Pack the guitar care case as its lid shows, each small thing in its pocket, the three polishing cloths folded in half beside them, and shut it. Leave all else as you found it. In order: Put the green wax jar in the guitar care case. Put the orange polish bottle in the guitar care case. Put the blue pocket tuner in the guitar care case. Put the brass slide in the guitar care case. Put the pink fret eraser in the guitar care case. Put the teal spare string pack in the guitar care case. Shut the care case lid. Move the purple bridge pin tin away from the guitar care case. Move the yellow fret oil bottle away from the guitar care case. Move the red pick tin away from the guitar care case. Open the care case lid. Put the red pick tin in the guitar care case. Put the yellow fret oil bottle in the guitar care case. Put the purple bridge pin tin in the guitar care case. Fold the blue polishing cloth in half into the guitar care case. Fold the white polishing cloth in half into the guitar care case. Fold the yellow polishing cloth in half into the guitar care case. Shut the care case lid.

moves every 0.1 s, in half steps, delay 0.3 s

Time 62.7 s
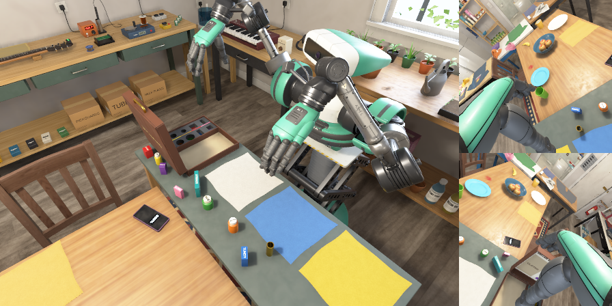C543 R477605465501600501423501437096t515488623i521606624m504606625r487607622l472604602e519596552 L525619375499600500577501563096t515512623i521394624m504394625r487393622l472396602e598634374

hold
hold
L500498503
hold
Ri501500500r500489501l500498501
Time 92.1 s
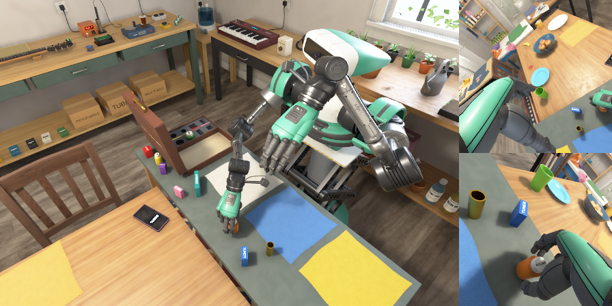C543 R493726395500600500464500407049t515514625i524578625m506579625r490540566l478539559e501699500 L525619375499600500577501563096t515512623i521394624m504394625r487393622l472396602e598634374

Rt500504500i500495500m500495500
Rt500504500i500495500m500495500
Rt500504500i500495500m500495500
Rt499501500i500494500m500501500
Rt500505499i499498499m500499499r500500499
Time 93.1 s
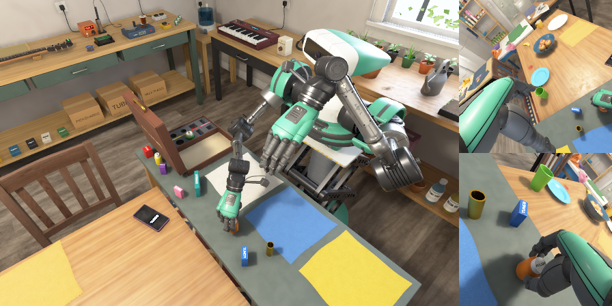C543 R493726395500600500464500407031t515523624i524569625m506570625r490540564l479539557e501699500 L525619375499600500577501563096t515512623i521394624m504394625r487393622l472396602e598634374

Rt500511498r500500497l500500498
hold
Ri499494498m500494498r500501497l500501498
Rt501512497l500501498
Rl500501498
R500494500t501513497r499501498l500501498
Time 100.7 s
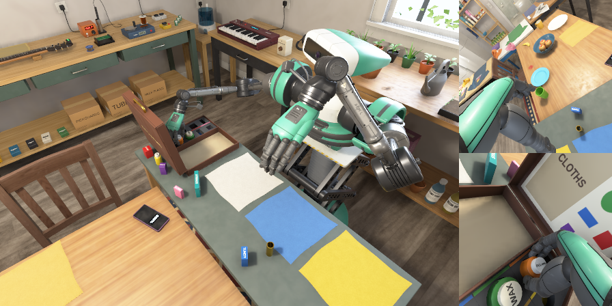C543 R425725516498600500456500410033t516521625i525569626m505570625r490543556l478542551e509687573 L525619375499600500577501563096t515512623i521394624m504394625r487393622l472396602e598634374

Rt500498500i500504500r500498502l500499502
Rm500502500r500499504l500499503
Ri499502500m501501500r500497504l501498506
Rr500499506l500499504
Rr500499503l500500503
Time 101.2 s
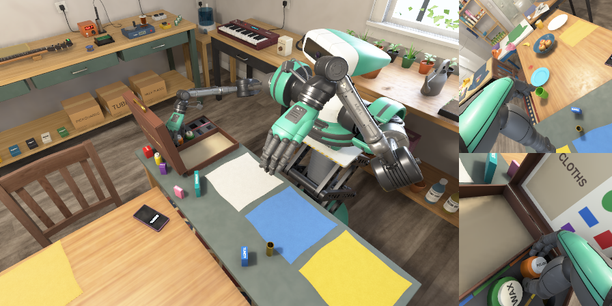C543 R425725516499600500456500410041t515518625i525573625m506574625r490543556l478542551e509688573 L525619375499600500577501563096t515512623i521394624m504394625r487393622l472396602e598634374

Rr500500502l500500502
Rr500500502
hold
R501496498r500500502l501500501
R501488498r500500502
R502472501
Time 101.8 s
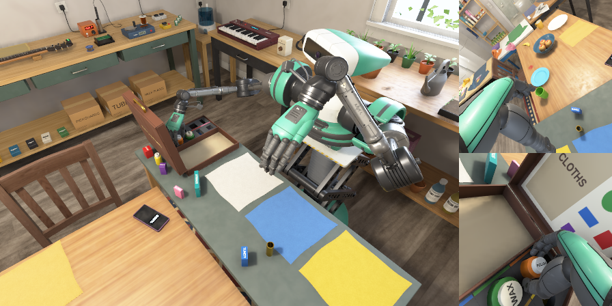C543 R425725516499600500456500410042t515518624i524575625m506575625r490540564l478540558e509688573 L525619375499600500577501563096t515512623i521394624m504394625r487393622l472396602e598634374

R502454501l500499501
R507440495
R514430483500498500500
R525436469
R538454453500496500500
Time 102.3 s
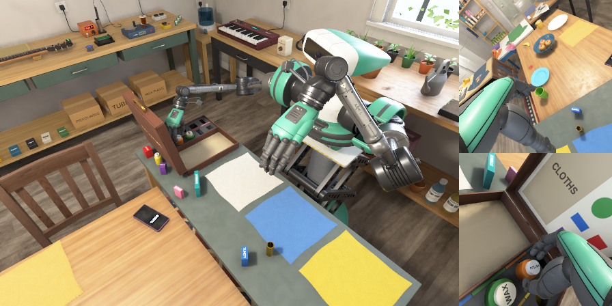C543 R426716515498600500456500410042t515518624i524575625m506575625r490540566l479539559e508685574 L525619375499600500577501563096t515512623i521394624m504394625r487393622l472396602e598634374

R549472439500494500500t500495500i500506500m500506500
R556482427498492499500t500491500i500509500m500510500
R561488421498492499500i500508500m500508500
R562492419498492499500e489488494
R562494419498492499500e486486492
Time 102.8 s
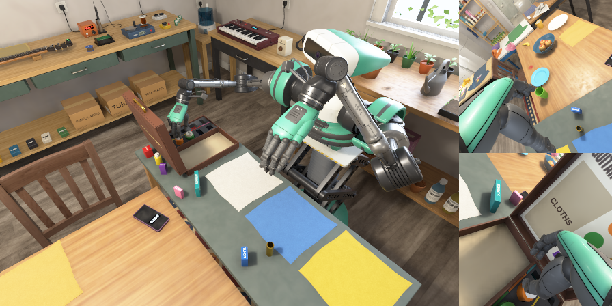C543 R437705502498600501460500408051t515514625i524580625m507580625r490540566l478539559e506682574 L525619375499600500577501563096t515512623i521394624m504394625r487393622l472396602e598634374

R563492422498492499500e481492485
R561492421498492499500e477504474
R562492419498492499500e476512466
R559492417498492499500e475522452
R558494415498492499500e474532440
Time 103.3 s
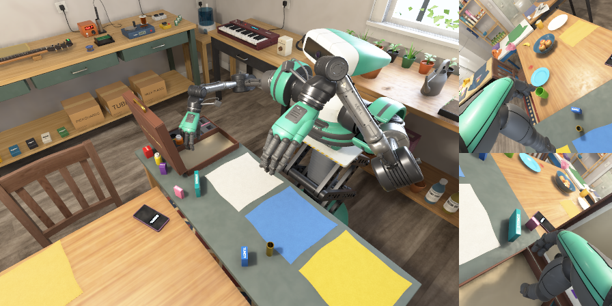C543 R454703480499600500467500406060t515509625i524584625m507584625r490540566l478539559e502680571 L525619375499600500577501563096t515512623i521394624m504394625r487393622l472396602e598634374

R552496413500492500500
R546498411500492500500
R541500407498492499500
R538502405498492499500
R538500405499492502500
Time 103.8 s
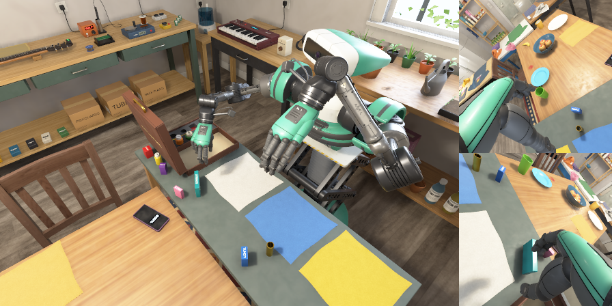C543 R467702459500600501474501404060t515509624i524584625m507584625r490540566l478539559e496686558 L525619375499600500577501563096t515512623i521394624m504394625r487393622l472396602e598634374

R537500406499492502500
R535502405500492500500
R535502405500492500500
R535502405497492500500
R537502406497492500500
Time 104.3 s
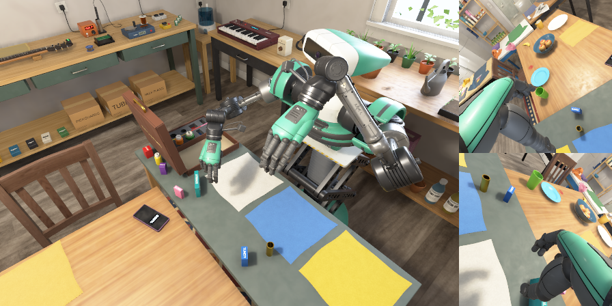C543 R479702431500600501482501402060t515509625i524584625m507584625r490540566l478539559e491692529 L525619375499600500577501563096t515512623i521394624m504394625r487393622l472396602e598634374

R537500406499492502500
R536500404499492502500
R536502404498492499500
R535502405498492499500
R534502407497492500500
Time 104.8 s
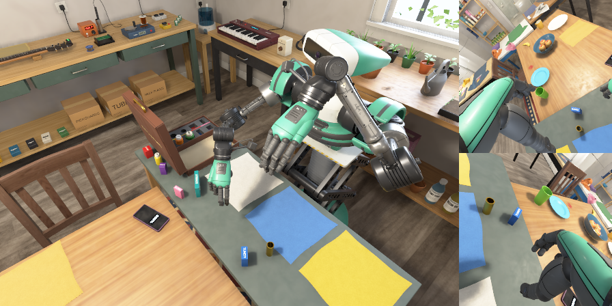C543 R487703408500600501489501401060t515509625i524584625m507584625r490540566l478539559e492691509 L525619375499600500577501563096t515512623i521394624m504394625r487393622l472396602e598634374

R537504406497492500500
R534512409499494502500
R532520413499494502500
R526528423498496499500e535466446
R518532443498498499500e522466463
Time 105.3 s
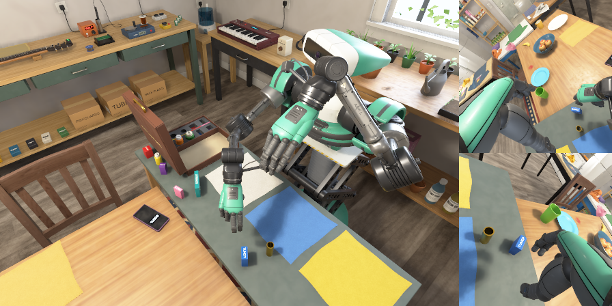C543 R498704380500600501497501400060t515509625i524584625m507584625r490540566l478539559e502683483 L525619375499600500577501563096t515512623i521394624m504394625r487393622l472396602e598634374

R509528463497498500500e513476477
R503522477e509488489
R500512487e504494495
hold
hold
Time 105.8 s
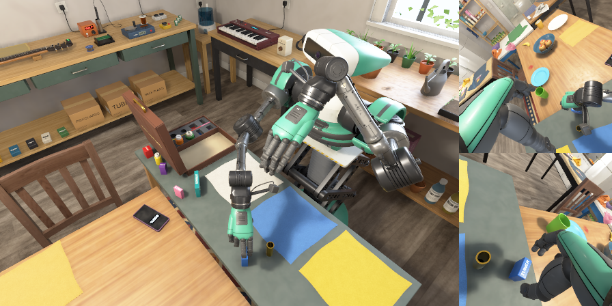C543 R503712366499600501500501400060t515509625i524584625m507584625r490540566l478539559e509675472 L525619375499600500577501563096t515512623i521394624m504394625r487393622l472396602e598634374

hold
R499504502
R498508499e497496503
R498518499e495494503
R496526499e495494503
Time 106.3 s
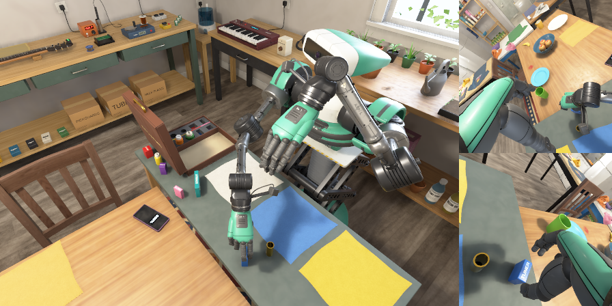C543 R503713365500600500500500400060t515509625i524584625m507584625r490540566l478539559e509675472 L525619375499600500577501563096t515512623i521394624m504394625r487393622l472396602e598634374

R496530499498500499500e496496502
R498530499e497498503
R500528500e499500502
R499524502e499502502
R499516502e497498500
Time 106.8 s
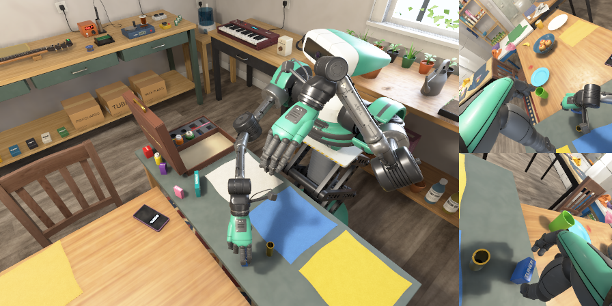C543 R502719365500600500500500400060t515509625i524584625m507584625r490540566l478539559e508674472 L525619375499600500577501563096t515512623i521394624m504394625r487393622l472396602e598634374

R500510500e497496500
hold
hold
hold
Rt500506500i500495500m500495500
